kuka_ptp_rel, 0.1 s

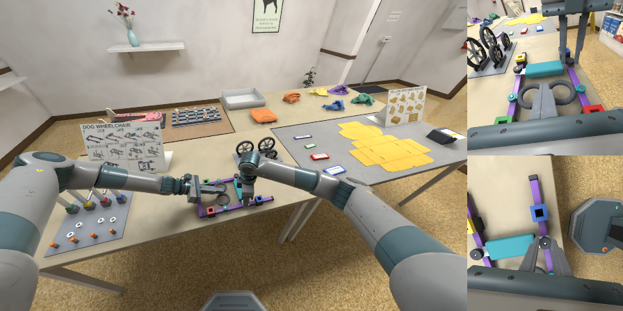R joints 56 23 -75 103 -120 97 168, 535 -59 42, 0 0 -100, -100 7 0, 26. L joints 77 40 -125 96 -144 -14 -150, 590 65 43, 22 -85 -48, -97 -26 0, 0. Torso joints 805. Base. Head 0 43. Camera 138 1 710, 73 0 -68, 0 -100 0

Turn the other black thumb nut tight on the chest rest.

R: GRIP(0.0)
